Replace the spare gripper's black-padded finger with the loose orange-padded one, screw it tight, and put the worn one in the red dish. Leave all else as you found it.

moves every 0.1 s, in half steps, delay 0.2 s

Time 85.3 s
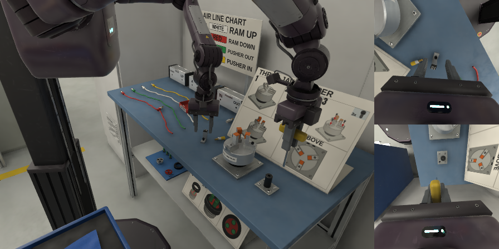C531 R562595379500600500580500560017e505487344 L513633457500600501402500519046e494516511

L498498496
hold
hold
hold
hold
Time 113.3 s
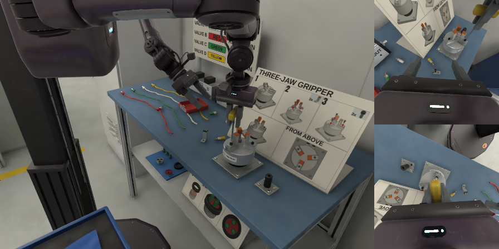C531 R534603419501600500407501537017e511506354 L514604463569566468459500409080e443523550

R498500496500396500500e499472512
R498498496500398500500
R497498499500398500500
R497498499500396500500e497472519
R497498497500396500500
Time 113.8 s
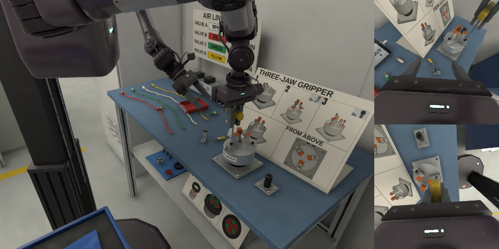C531 R534603419500600500424500435017e511498358 L514605463569566468459500409080e443523550

R497498497500398500500
R498498496502398499500e495472522
R498498496500396500500e496480515
R498498496500396500500e500498504
R497500499500398500500e501502502
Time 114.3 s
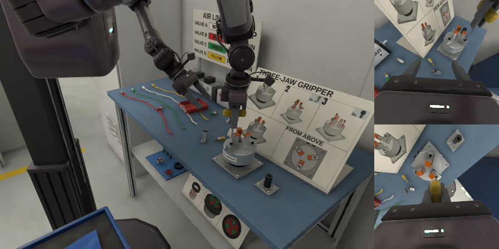C531 R534603419500600500512500401017e509490362 L514605463569566468459500409080e443523550

R499498498500398500500e501502502
R498498496500396500500e501502502
R497498497500396500500e501504502
R497498497500398500500e500500504
R499498498500398500500e500498504
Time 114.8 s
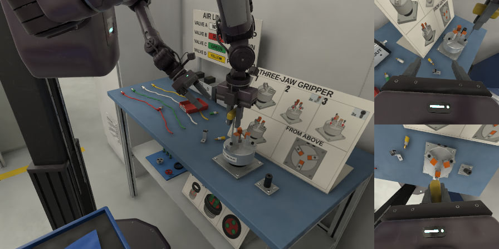C531 R534603419500600500585500447017e510490362 L514605463569566468459500409080e443523550

R499498498500396500500e501500506
R497500499500396500500e503508501
R497500499500396500500e501504502
R498498496500398500500e501502506
R498498496500398500500
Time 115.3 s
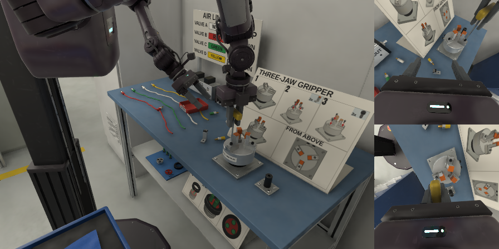C531 R534603419500600500591500542017e510490362 L514605463569566468459500409080e443523550

R497498497500402500500
R497498499500428500500
R499498498500460500500
R498500496500482500500
R498498496
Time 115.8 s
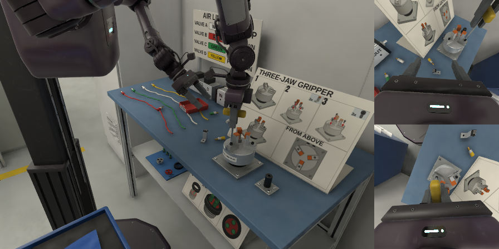C531 R534603419500600500529500596017e508486365 L514605463569565468459500409080e443523550

hold
hold
R497500499
R497504499
R497508499
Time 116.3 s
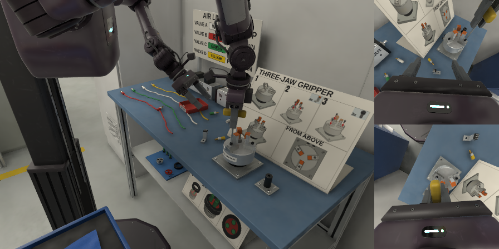C531 R534603419500600500527500596017e508486365 L514605463569566468459500409080e443523550

R498510496500508500500
R498508496500544500500
R497502497502584499500
R497502497502604499500
R497502497500608500500
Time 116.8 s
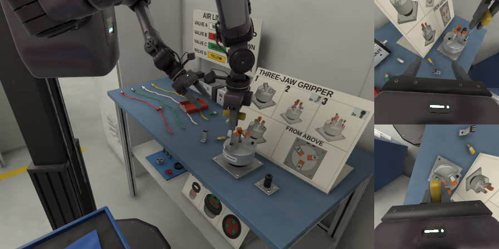C531 R534605419500600500548500588017e509489365 L514605463569565468459500409080e443523550

R498502496500606500500
R498502496502606499500
R498502496502608499500
R497502497500608500500
R497502497500608500500
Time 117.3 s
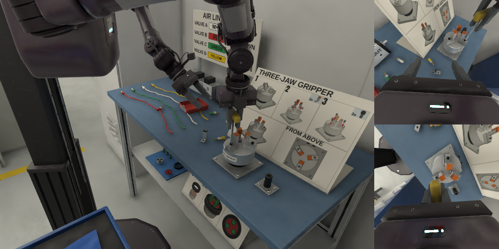C531 R534605419501600500600499495017e511499358 L514605463569566468459500409080e443523550

R497502497502608499500
R498502496502608499500
R498502496500606500500e502524495
R498502496500606500500e501510502 Le506498499
R498502496500608500500e501504502
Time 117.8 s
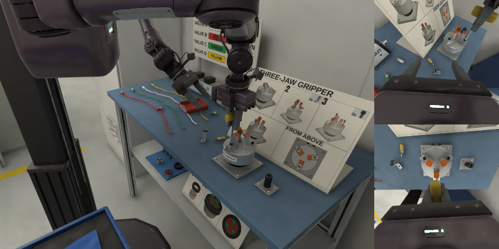C531 R534605419500600500549500413017e511507355 L514604463569566468459500409080e443523550

R497502497500608500500e502504504 Le496508500
R497502497500606500500e501502502
R497502497500606500500e501502502
R498502496500606500500e501502502
R498502496500606500500
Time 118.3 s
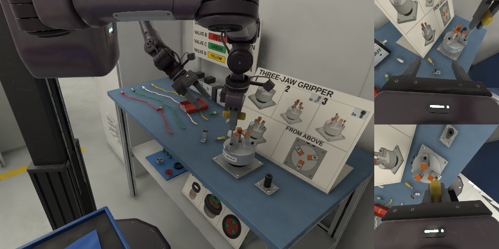C531 R534605419500600500460500408017e511507354 L514605463569566468459500409080e443523550

R498502496500606500500e500506504 Le504500498
R498502496500606500500e501500506 Le505500498
R497502497500606500500e501500508 Le504502498
R497502497500606500500e500502504
R498502496500606500500
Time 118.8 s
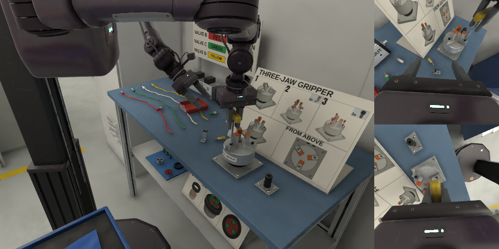C531 R534605419500600501401500486017e511508354 L514605463569565468459500409080e443523550

R498502496500606500500e502504504
R498500496500598500500e502488510 Le501504502
R497492497500558500500
R497486497500506500500
R497486497498454501500
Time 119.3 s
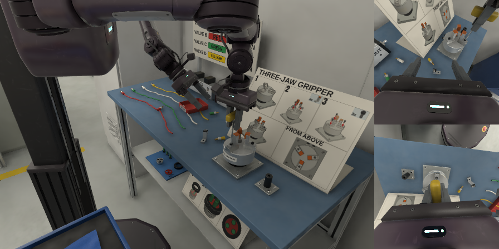C531 R534605419501600500432500573017e511507354 L514605463569566468459500409080e443523550

R497494497498416501500e500472515
R497498499500400500500
R499496498500396500500
R499498498500396500500
R499498498500398500500
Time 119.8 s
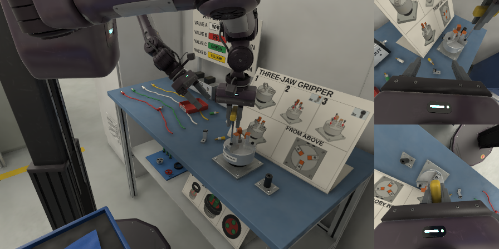C531 R534603419500600500402500519017e511502356 L514605463569566468459500409080e443523550

R497498497500398500500
R497498497500396500500
R497498497500396500500
R497498499500398500500e496472521
R499498498502398499500
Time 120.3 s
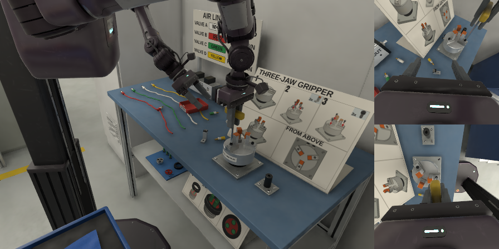C531 R533603419500600500438500421017e510495359 L514605463569566468459500409080e443523550

R498498496502396499500e497482512
R498500496500396500500e499494507
R498498496500398500500e502504504
R498498496500398500500e502506504
R498498496500396500500e501502506
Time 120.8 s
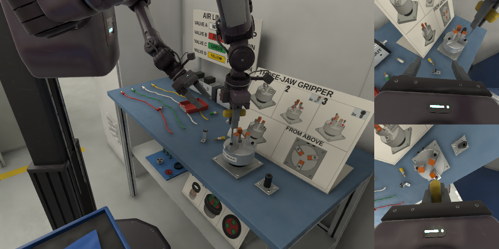C531 R534603419500600500531500405017e510491362 L514605463569566468459500409080e443523550

R497500499500396500500e501504502
R497498499500398500500e501502506
R497498497500398500500e500500504
R498498496500396500500e501502502
R498500496500396500500e501502502
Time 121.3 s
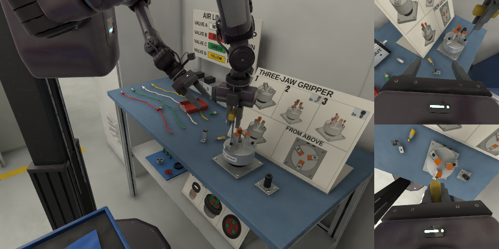C531 R534603419500600500597500474017e509490362 L514605463569566468459500409080e443523550

R499498498500396500500e500498504
R497498499500396500500e501502502
R497498499500398500500
R497500499500398500500
R497498499500402500500
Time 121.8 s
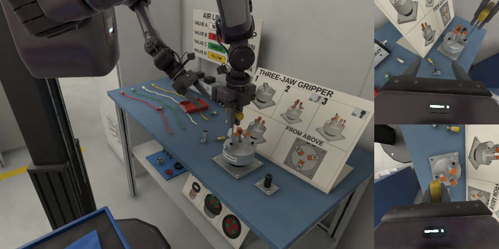C531 R534603419500600500581500559017e509490362 L514605463569566468459500409080e443523550

R498498496500428500500
R498498496500460500500
R498498496500482500500
hold
hold
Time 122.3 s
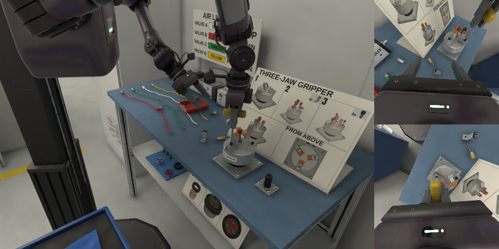C531 R534603419501600500528500596017e508485366 L514605463569566468459500409080e443523550

hold
R497502499
R497504499
R497508497
R497510497500508500500
R498506496500544500500
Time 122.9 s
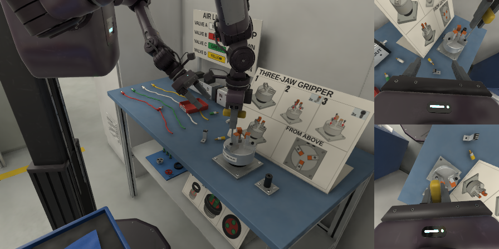C531 R534604419501600500527500596017e508486367 L514605463569566468459500409080e443523550

R497502497502584499500
R497502497502604499500
R498502496503608501500
R498502496503608501500
R497502499500606500500
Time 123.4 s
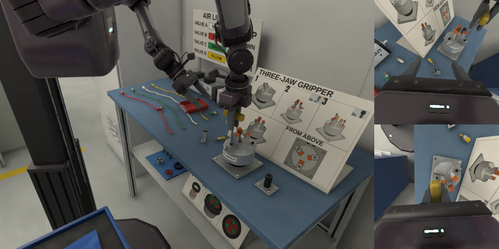C531 R534605419501600500579499561017e510492362 L514605463569566468459500409080e443523550

R497502499500606500500
R497502497502608499500
R498502496502608499500
R498502496503606501500
R498502496503606501500e501526493
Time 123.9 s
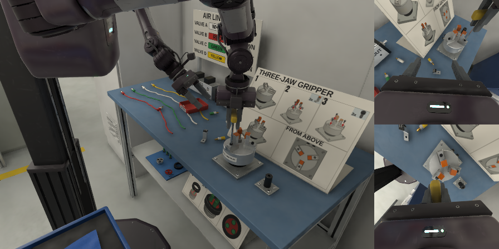C531 R533605419501600499594499465017e511501357 L514605463569566468459500409080e443523550

R497502497500608500500
R497502499500608500500
R497502497500606500500e499518498
R498502496502606499500e499508498
R497502497500608500500e501504502
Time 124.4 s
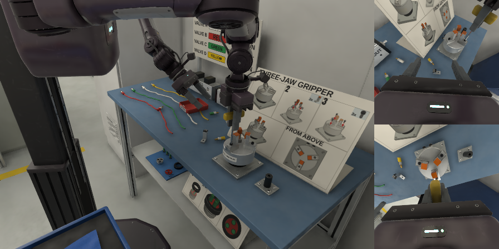C531 R534605419500600500520500402017e511507355 L514605463569566468459500409080e443523550

R498502496500608500500e501506502
R498502496500606500500e501506502
R498502496500606500500e501504502
R497502497500606500500e503504501
R497502497500606500500e500500504
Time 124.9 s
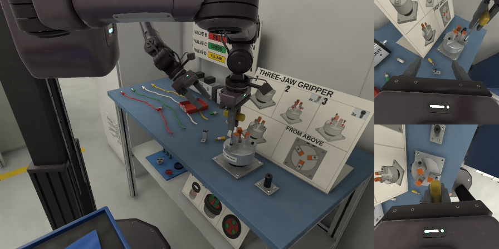C531 R534605419500600500427500432017e511508354 L514604463569565468459500409080e443523550

R498502496500606500500e500502504
R498502496501606502500e499504503
R498502496500606500500e501506502
R497502497500606500500e500502504
R497500497500598500500
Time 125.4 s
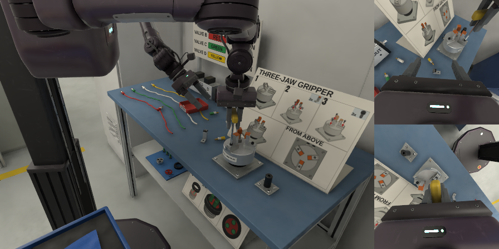C531 R534605419500600500404500526017e511508354 L514605463569566468459500409080e443523550

R497492497500556500500
R497486497501508502500
R497486497501456502500
R497492497500414500500
R497498499499398498500
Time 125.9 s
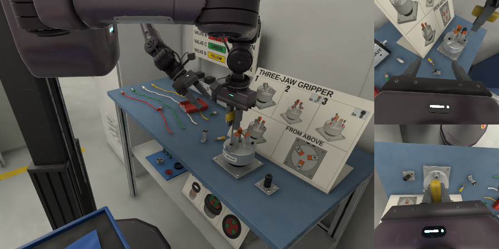C531 R534604419500600500427500568017e511508354 L514605463569566468459500409080e443523550

R500498500500398500500
R499498498500398500500e500474509
R498498496502398499500
R497498497500396500500
R497498497500396500500e498470521
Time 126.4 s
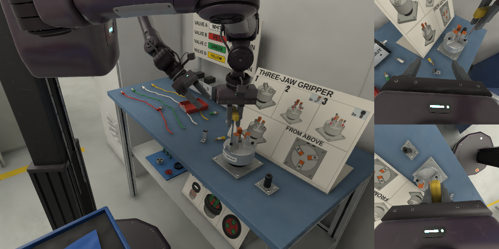C531 R534603419500600500402500479017e511502356 L514605463569566468459500409080e443523550

R499498498500398500500
R499498498500398500500
R498498496500396500500
R498498496502396499500e495470522
R497498497502398499500e496478515
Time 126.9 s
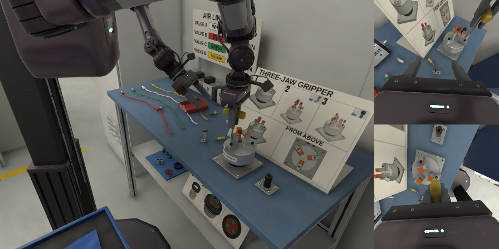C531 R534603419500600500464499407017e510494360 L514605463569566468459500409080e443523550

R497498497500398500500e499492512
R498498496500396500500e502504504
R499498498500396500500e501502502
R498500496500398500500e500500504
R497500497500398500500e501504502
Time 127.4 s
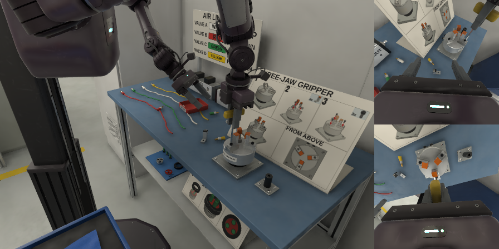C531 R534603419500600500558500419017e510491362 L514604463569566468459500409080e443523550

R497498499500396500500e500500504
R497498499500396500500e501502502
R499498498500396500500
R498498496500398500500e501502502
R497498499500398500500e502506499
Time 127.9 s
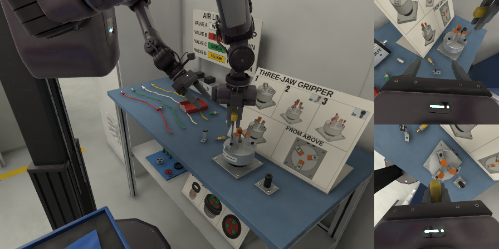C531 R533603419500600500600500504017e509490363 L514604463569565468459500409080e443523550

R497500497500396500500
R499498498500396500500
R499498498500402500500
R497498499500430500500
R497498497500460500500
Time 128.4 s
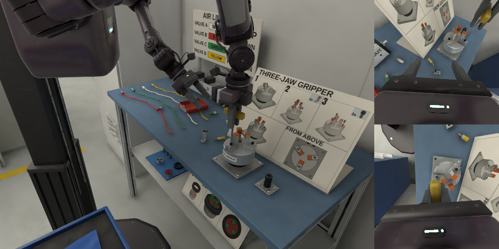C531 R534603419501600500552500585017e508486366 L514605463569566468459500409080e443523550

R498498496500482500500
hold
hold
hold
R497500497
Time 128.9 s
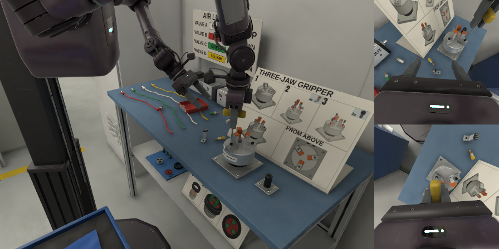C531 R534603419500600500527500596017e508485367 L514605463569566468459500409080e443523550

R497504497
R497508497
R499510498500506500500
R499508498500538500500
R497502497502574499500
R497502497502592499500
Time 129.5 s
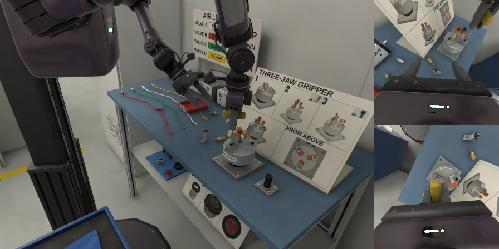C531 R534605419501600500529500596017e508486367 L514605463569566468459500409080e443523550

R498502496503594501500
R498502496501594502500
R497502497500594500500
R497502497500594500500
R498502496502594499500
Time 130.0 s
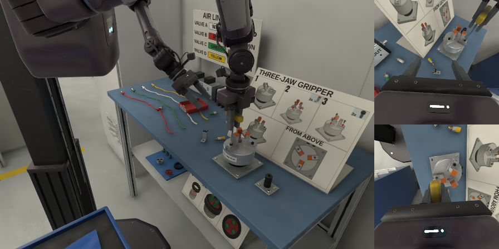C531 R534605419500600500593500537017e510495361 L514605463569566468459500409080e443523550

R498502496502594499500
R498502496502594499500e502524490
R499502498500594500500
R497500499500588500500
R498492496500552500500
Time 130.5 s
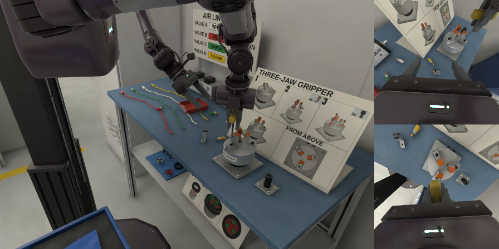C531 R534605419500600500587500452017e511501357 L514605463569566468459500409080e443523550

R498486496502506499500
R498486496500454500500
R497494499500414500500
R497498499500398500500
R497498499500396500500
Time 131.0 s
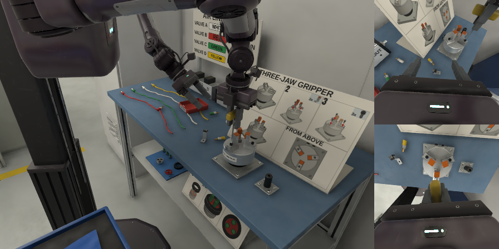C531 R534604419500600500584500446017e511500357 L514604462569566468459500409080e443523550

R497498499500396500500e496466520
R498498496500396500500
R498498496500396500500
R497498497500396500500
R499498498500396500500
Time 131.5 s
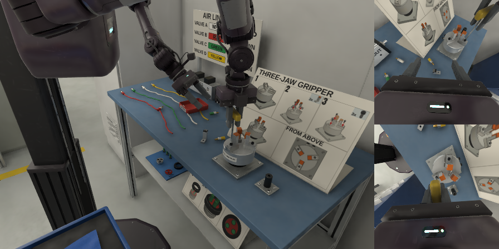C531 R534603419500600500591500541017e510492362 L514605463569566468459500409080e443523550

R499498498500400500500
R498498496500428500500
R497498497500460500500
R498498496500482500500
hold
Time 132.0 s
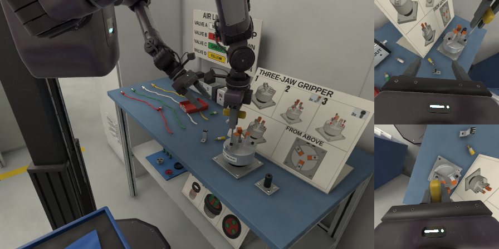C531 R534603419500600500534500594017e508486365 L514605463569566468459500409080e443523550

R497498499
hold
hold
hold
R497502499
R497504499
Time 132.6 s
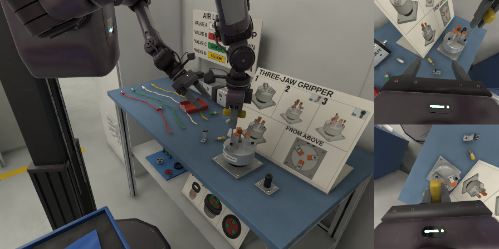C531 R534603419500600500526500596017e508485366 L514605463569566468459500409080e443523550

R498508496
R498510496500506500500
R497508499502542499500
R497502499500580500500
R497502499500596500500
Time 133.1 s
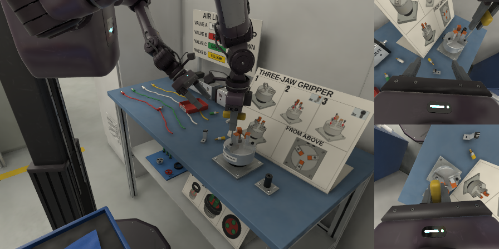C531 R534605419501600500539500592017e509488365 L514605463569566468459500409080e443523550

R497502497502598499500
R497502497502598499500
R497502497503600501500
R497502497503600501500e504526485
R497502497503600501500
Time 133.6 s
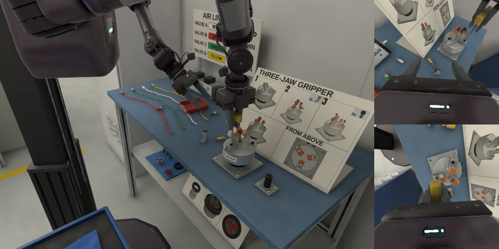C531 R534605419501600499597499524017e511496360 L514605463569566468459500409080e443523550

R497502499500600500500
R497502499500598500500
R497502497502598499500
R497502497502600499500
R497502497502600499500
